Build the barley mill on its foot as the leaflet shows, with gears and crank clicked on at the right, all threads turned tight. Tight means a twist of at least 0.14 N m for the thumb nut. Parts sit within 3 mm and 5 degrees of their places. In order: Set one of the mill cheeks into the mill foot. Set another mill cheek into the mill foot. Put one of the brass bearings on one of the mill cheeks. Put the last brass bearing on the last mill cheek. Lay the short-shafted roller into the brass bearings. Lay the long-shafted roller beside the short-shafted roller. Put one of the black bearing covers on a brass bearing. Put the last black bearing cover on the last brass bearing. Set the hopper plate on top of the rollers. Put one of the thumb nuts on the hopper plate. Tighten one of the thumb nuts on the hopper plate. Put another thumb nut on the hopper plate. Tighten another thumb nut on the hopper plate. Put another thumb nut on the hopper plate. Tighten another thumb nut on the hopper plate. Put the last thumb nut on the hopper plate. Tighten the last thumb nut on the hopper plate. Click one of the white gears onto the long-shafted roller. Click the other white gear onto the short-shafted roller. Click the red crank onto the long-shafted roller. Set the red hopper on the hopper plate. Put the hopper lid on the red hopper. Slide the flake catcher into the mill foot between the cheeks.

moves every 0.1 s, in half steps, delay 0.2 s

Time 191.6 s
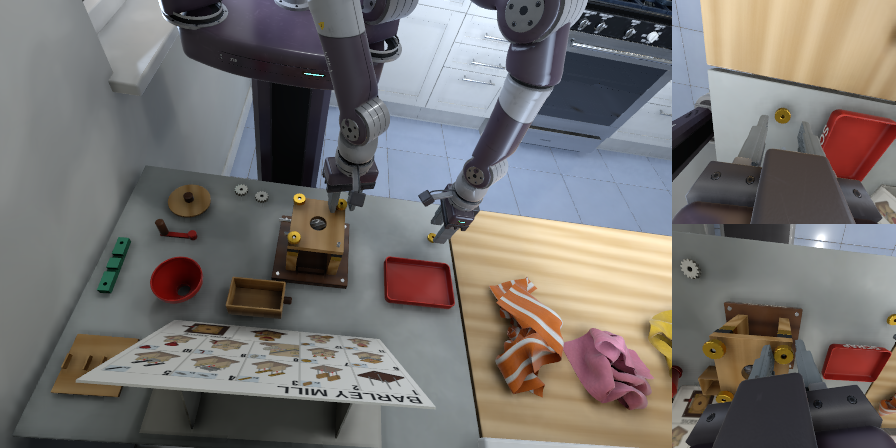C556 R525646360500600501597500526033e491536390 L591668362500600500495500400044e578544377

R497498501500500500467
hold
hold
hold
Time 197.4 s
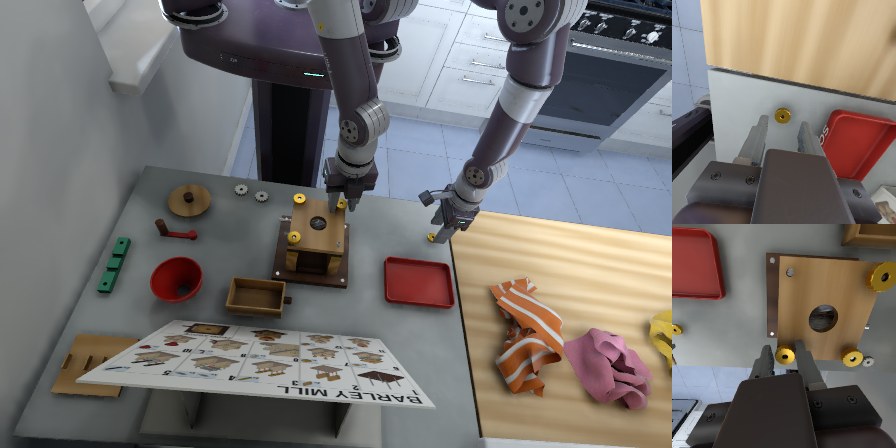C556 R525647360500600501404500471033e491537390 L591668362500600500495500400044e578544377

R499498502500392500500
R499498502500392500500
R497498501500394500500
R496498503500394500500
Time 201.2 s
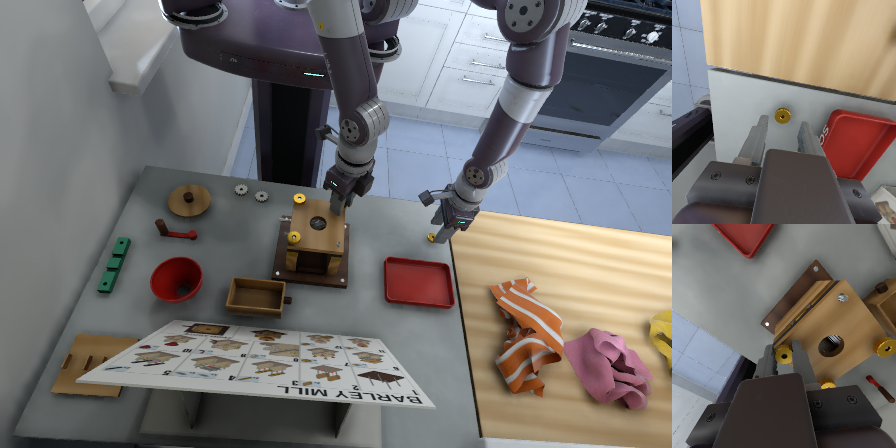C556 R525647360499600501429500430025e491537391 L591668362500600500495500400044e578544377

R499498502498610499500
R499498502500612500500
R499498502501612498500
R499498502501614498500
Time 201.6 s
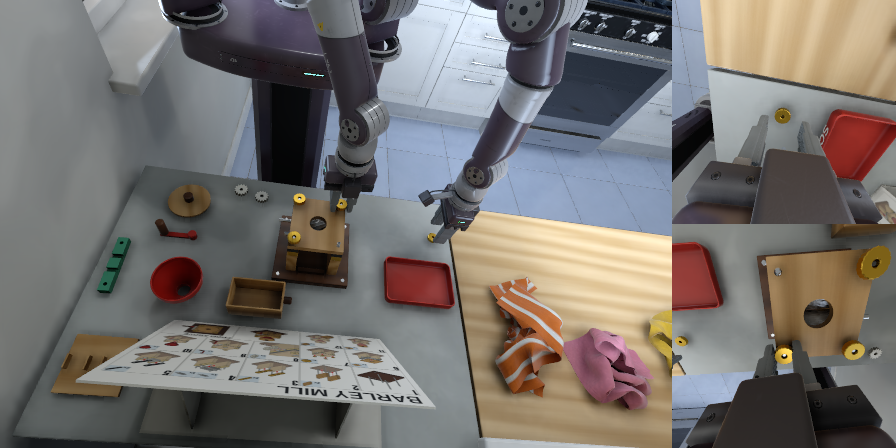C556 R525647360499600501400499502025e491537391 L591668362500600500495500400044e578544377

R499498502500614500500
R499498502500606500500
R499498502498568499500
R499498502498530499500
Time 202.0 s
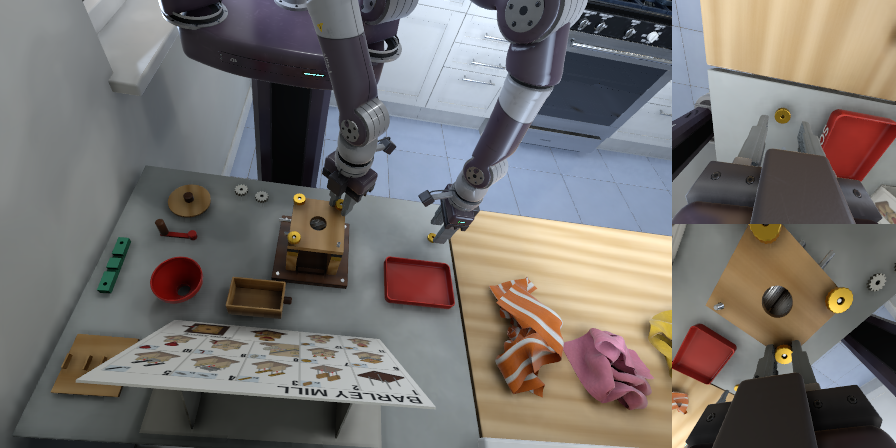C556 R525647360499600501432499573024e491537391 L591668362500600500495500400044e578544377

hold
hold
R499498502500530500500
R499498502500552500500
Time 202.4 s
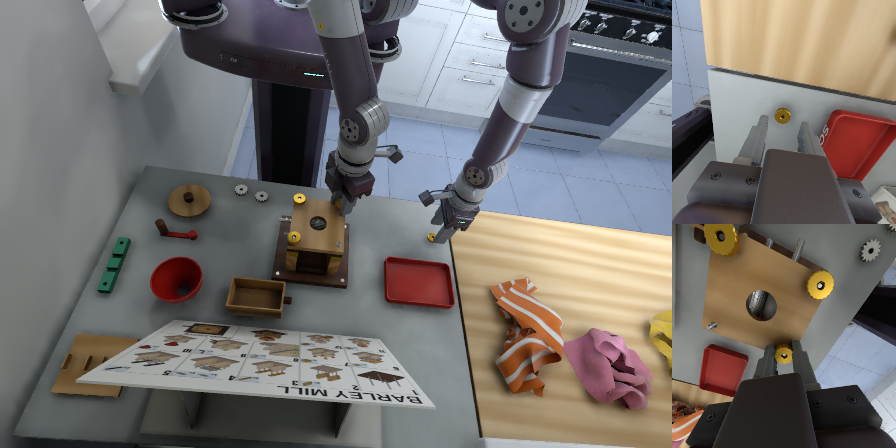C556 R525647360500600500448499586024e491537391 L591668362500600500495500400044e578544377

R499498502500542500500
hold
hold
R497500501
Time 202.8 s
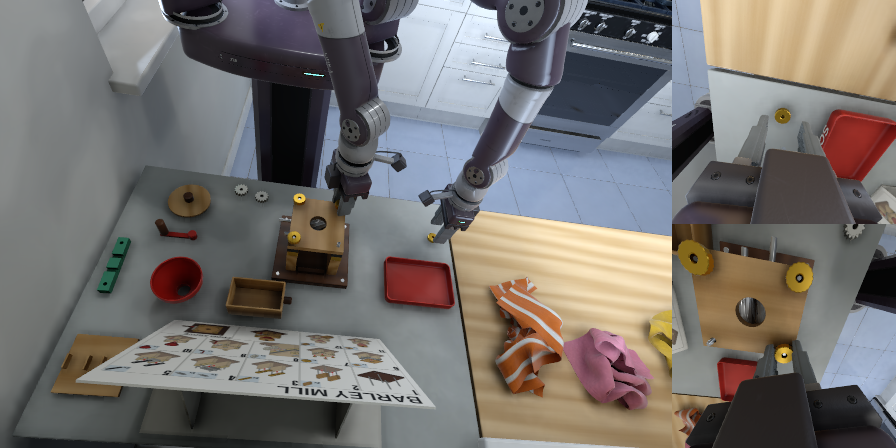C556 R525647360499600501471499596024e491537391 L591668362500600500495500400044e578544377

R497500501500506500500
R497498501500528500500
R497498501498548499500
R499498502498536499500
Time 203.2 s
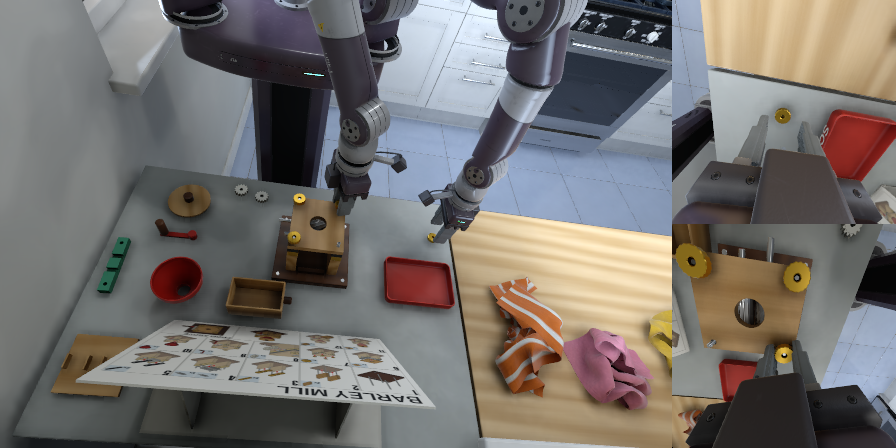C556 R525647360499600501475499597024e491537391 L591668362500600500495500400044e578544377

R499498502500514500500
hold
hold
R499498502501530498500
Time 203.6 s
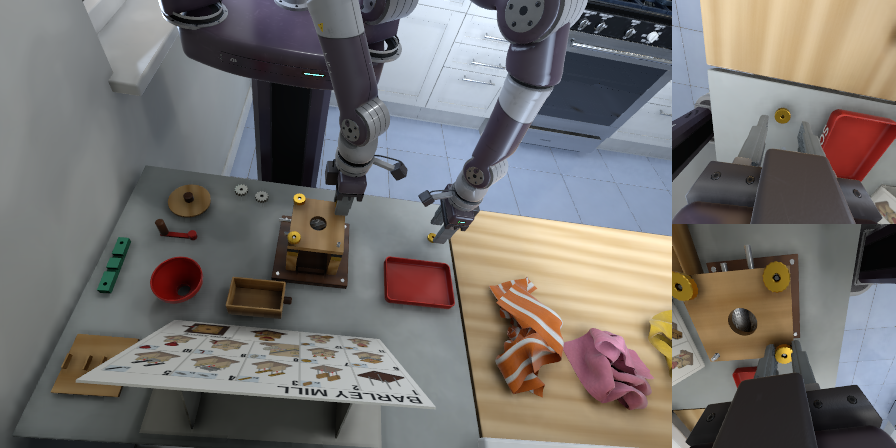C556 R525647360499600501495499600023e491537391 L591668362500600500495500400044e578544377

R499498502501552498500
R497500501500544500500
hold
hold
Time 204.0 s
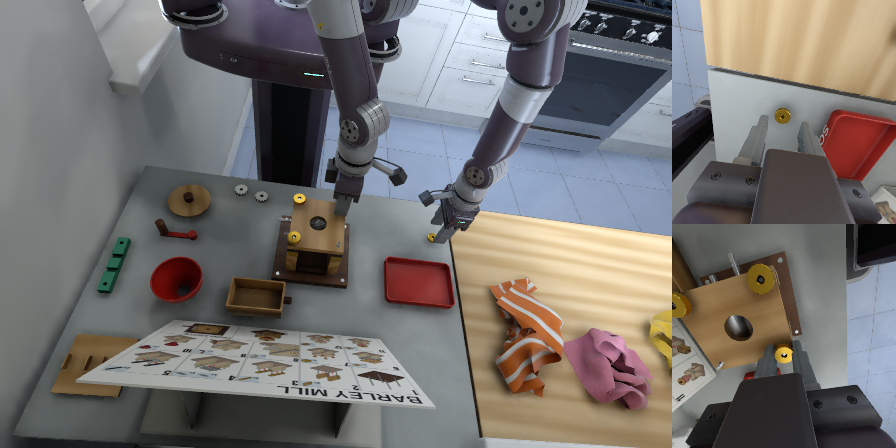C556 R525647360500600501515499599024e491537391 L591668362500600500495500400044e578544377

hold
R497500501498504499510
hold
R499498502500502500500
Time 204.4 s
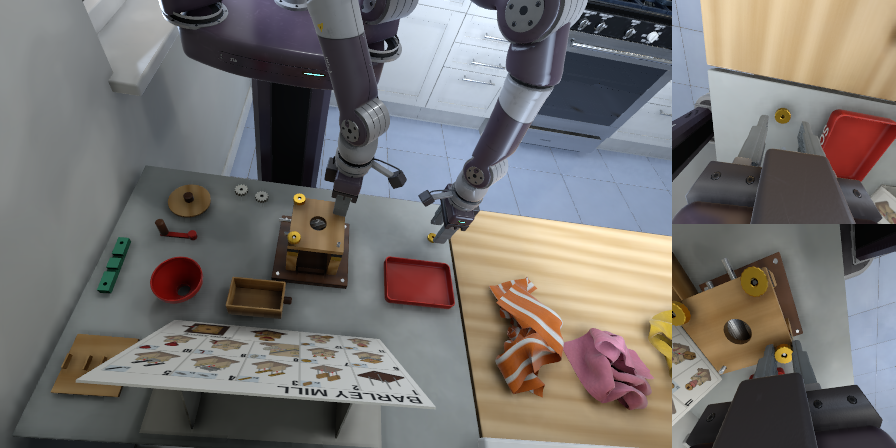C556 R525647360500600501519499598025e491537391 L591668362500600500495500400044e578544377

hold
hold
hold
R496498503 L498512504
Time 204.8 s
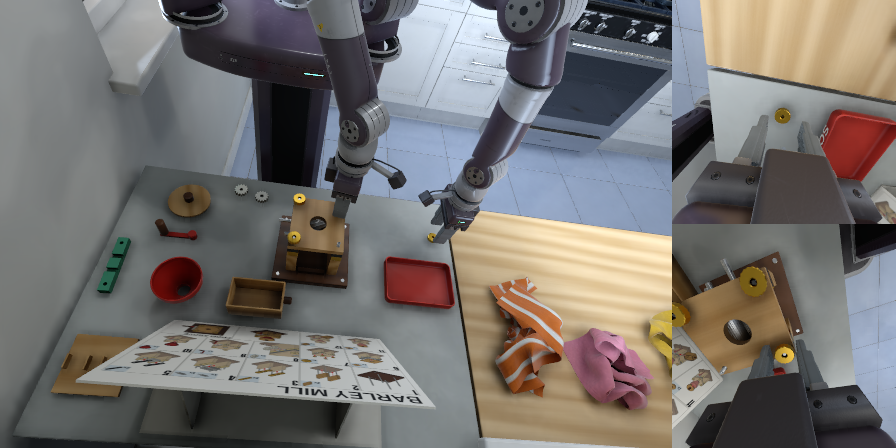C556 R525647360500600501520499598034e491538391 L591668362500600500495500400044e578544377

L500526504
L500534504
L499534502
R499498502 L498528504
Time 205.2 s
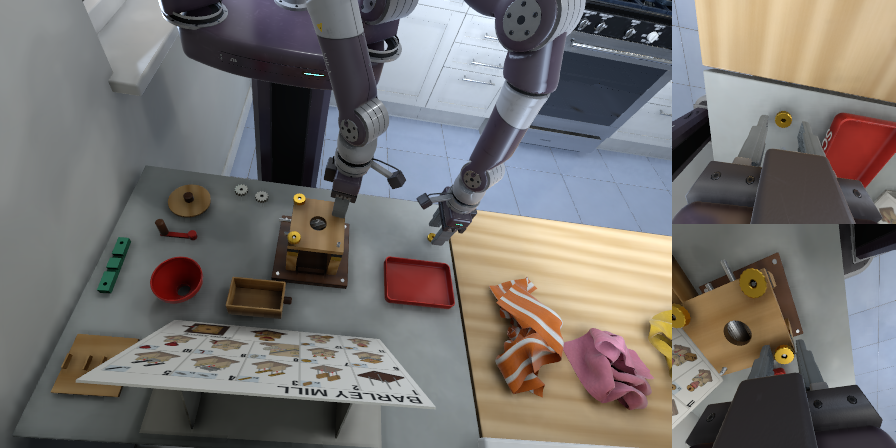C556 R525647360500600501520499598034e491537391 L591672362500600500495500400044e579547377

L498520504
hold
hold
hold
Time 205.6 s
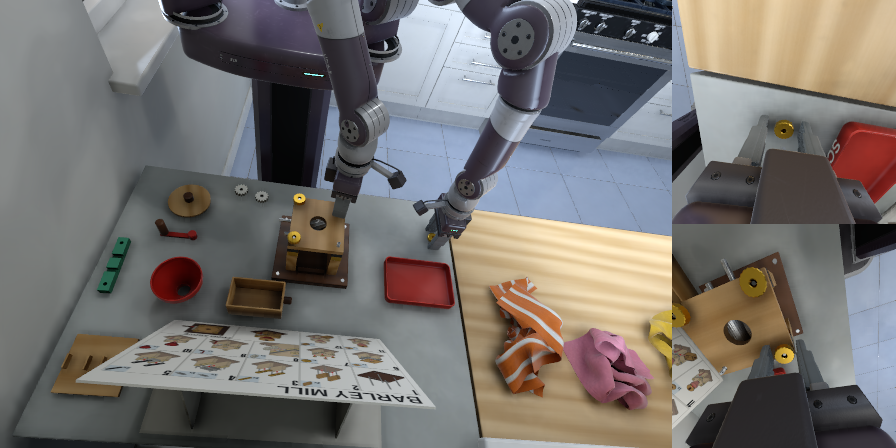C556 R525647360500600501520499598034e491537391 L591678363500600500495500400044e580552376

L497498501500500500460
L497498501500500500460
L499498502500500500465
L499498502
hold
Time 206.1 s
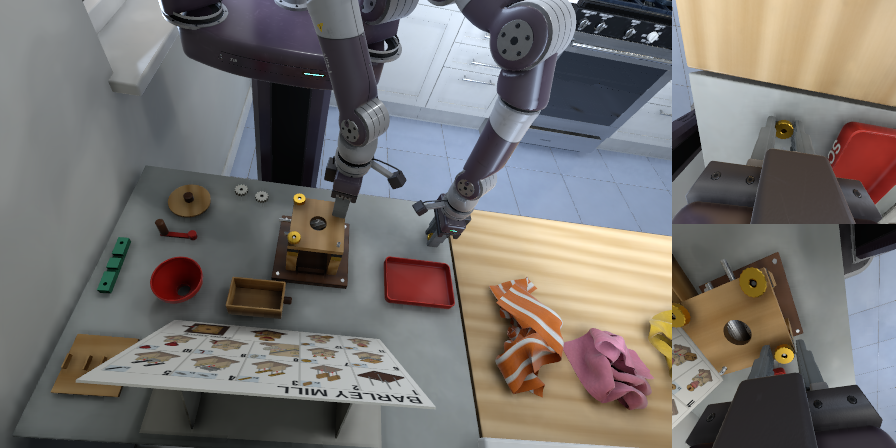C556 R525647360500600501520499598034e491537391 L591678362500600500495500400024e580553376

hold
R499482502
R499468502
R499466502
R496474503500492500500
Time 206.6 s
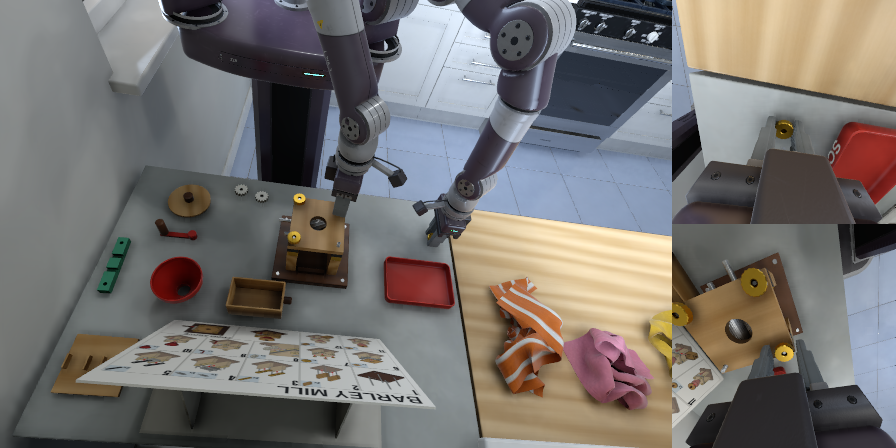C556 R525645360500600501520499598034e491537391 L591678362500600500495500400024e580553376

R497484501500454500500
R497494501500412500500
R499498502500390500500
R498498504500388500500
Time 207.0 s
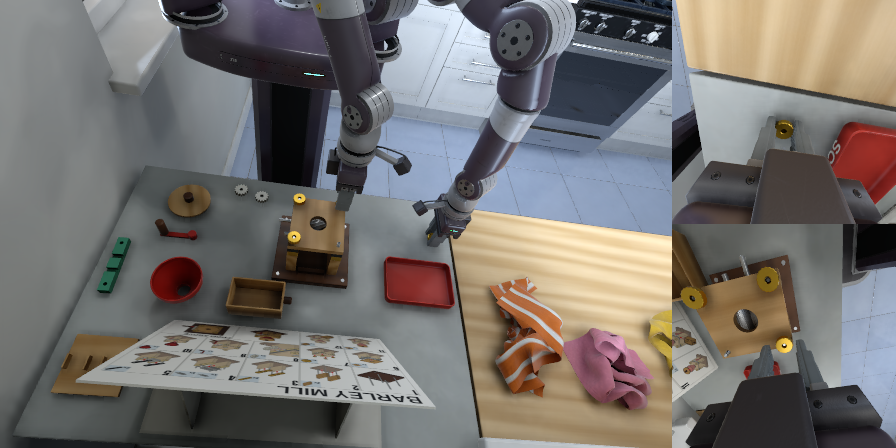C556 R525640360500600501498499600034e489533392 L591678362500600500495500400024e580553376

R498498504500386500500
R496498503498386499500
R497498501498386499500
R499498502500386500500
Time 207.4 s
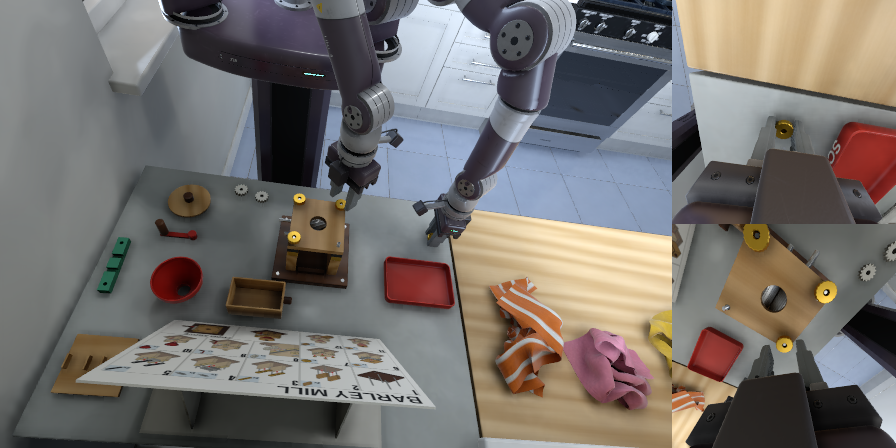C556 R525640360500600501425499566034e489533392 L591678362500600500495500400024e580553376

R499498502499386502500
R499498502499386502500
R498498504500388500500
R498498504500386500500
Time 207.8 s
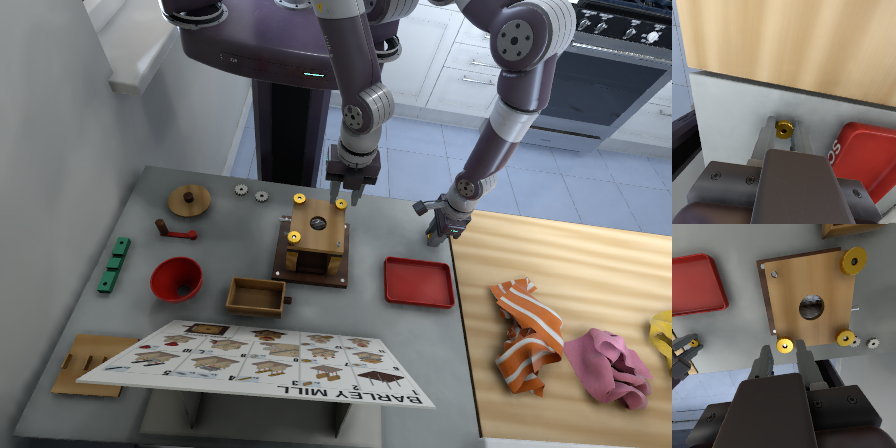C556 R525640360500600500401500489034e489533392 L591678362500600500495500400024e580553376

R497498501500384500500
R497498501500384500500
R497498501500386500500
R499500502500386500500
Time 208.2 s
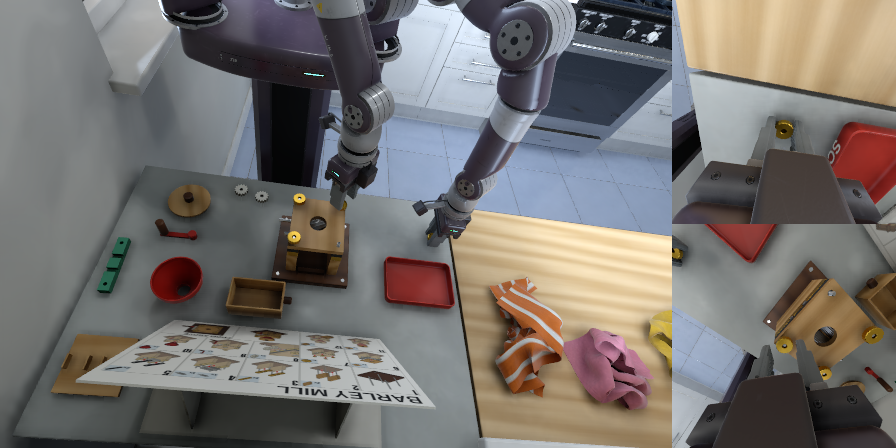C556 R525640360500600501441500419034e489533392 L591678362500600500495500400024e580553376

R499498502498386499500
R498498504498386499500
R496498503500388500500
R497498501500388500500
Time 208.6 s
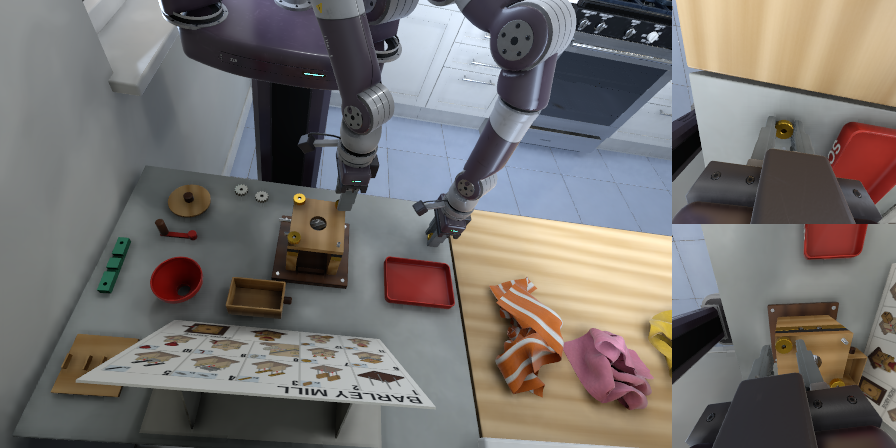C556 R525640360500600501520501402034e489533392 L591678362500600500495500400024e580553376

R499498502498386499500
R499498502498386499500
R499498502499384502500
R497498501499386502500
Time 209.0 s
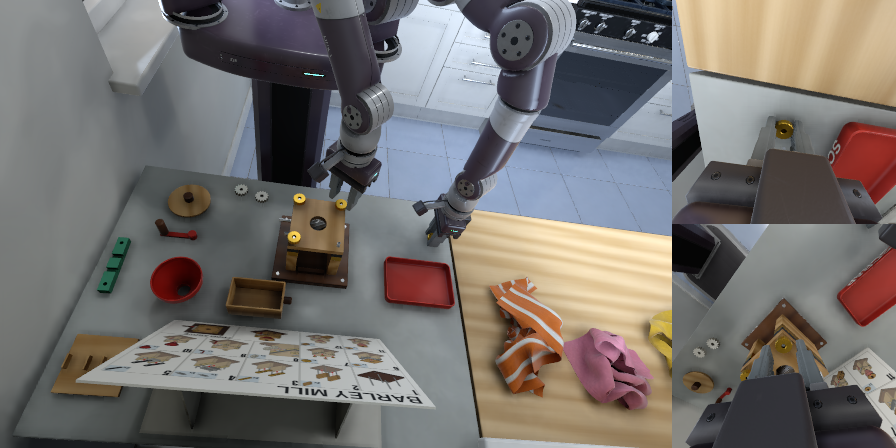C556 R525640360500600501585500448034e489533392 L591678362500600500495500400024e580553376

R499498502498384499500
R498498504499394497500
R498498504500434500500
R497498501500474500500
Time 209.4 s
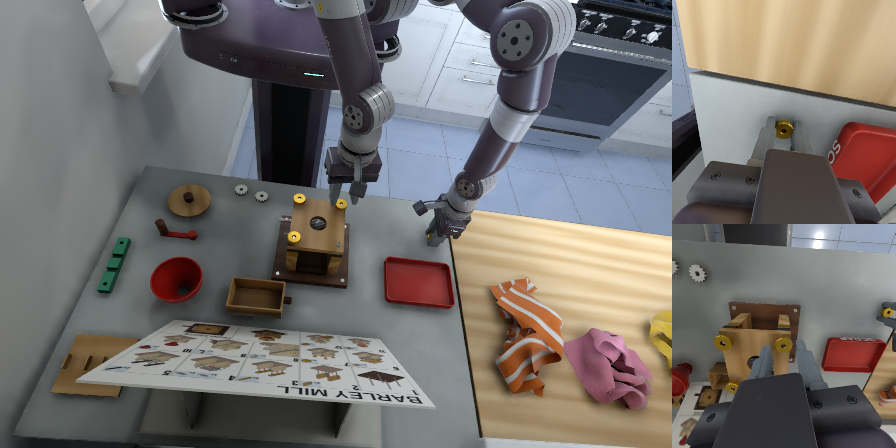C556 R525640360500600500596500528034e489533392 L591678362500600500495500400024e580553376

hold
hold
R495506524500498500500
R491514549500494500518
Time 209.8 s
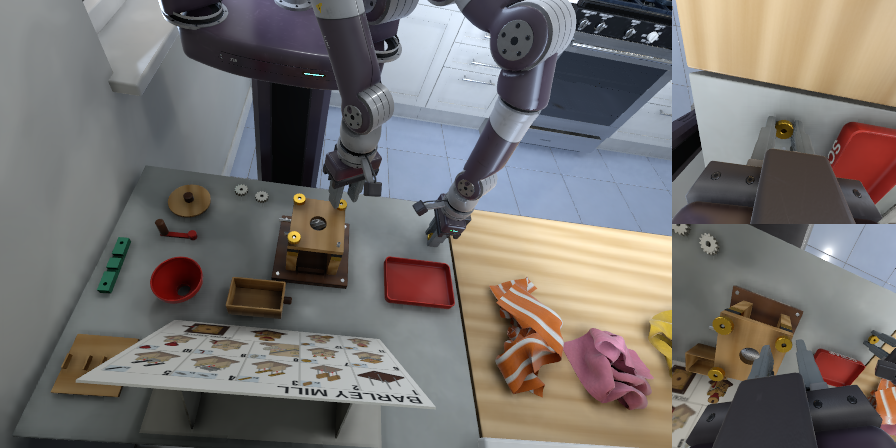C556 R525640360500600501588500547034e489533392 L591678362500600500495500400024e580553376

R485522573500490500500
R478530588500486500500 L499494502
R468538594500482500500 L497478501498498499500
R458542591500478500500 L490458497498494499500
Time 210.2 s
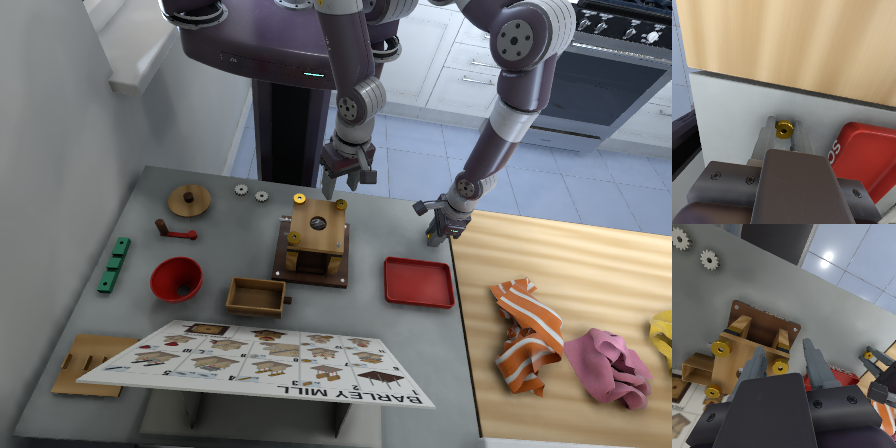C556 R523644371500600500586500552052e490531396 L591678362500600500495500400024e580553376

R446544580502474501500 L466448487500482500500
R439546568502470501500 L444446478502474501500
R449536544502476501500 L444460478502476501500
R462524521502484501500 L459476484500482500500
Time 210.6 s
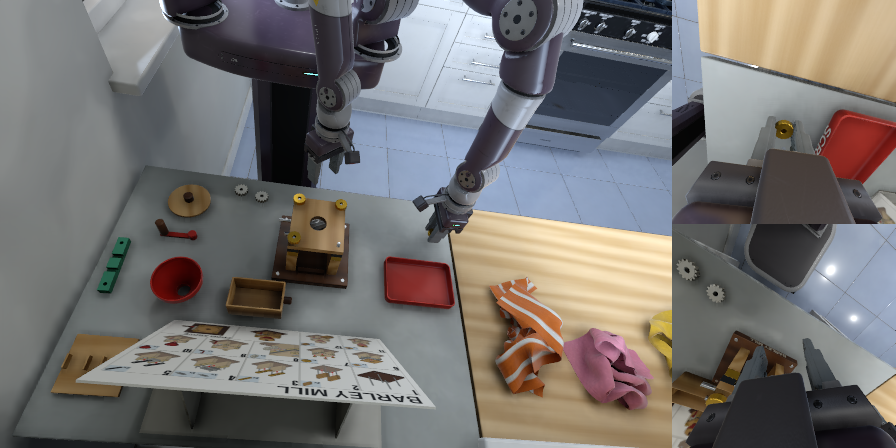C556 R514653388499600500576500565052e491531402 L586670361500600499504499400024e577546376

R472516511502488501500 L472484488499488502500
R475514510501488503500 L473484491499488502500
R471516512502488501500 L473484491500488500500
R469516513500488500500 L471484490500488500500
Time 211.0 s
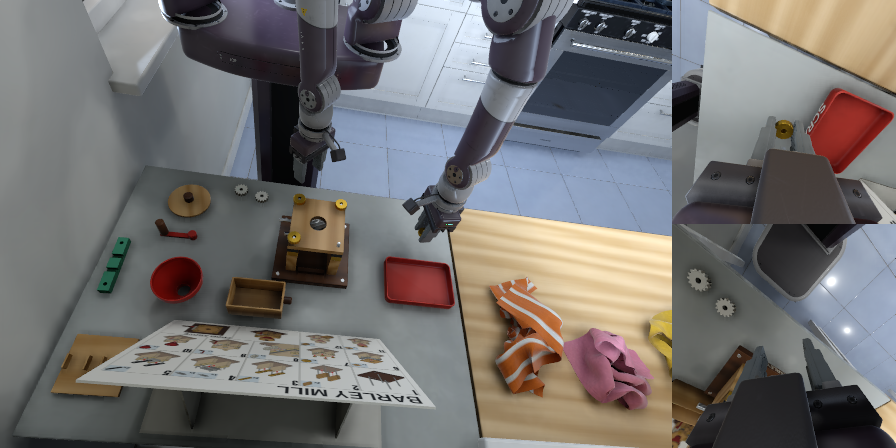C556 R506659392498600501567500574052e491534402 L578665357499600500516500401024e570541373

R464514509503486499500 L466482487500486500500
R454514506504482500500 L459478484500484500500
R448518505504480500500 L454474481500482500500
R442516504504480504500 L446472479500478500500
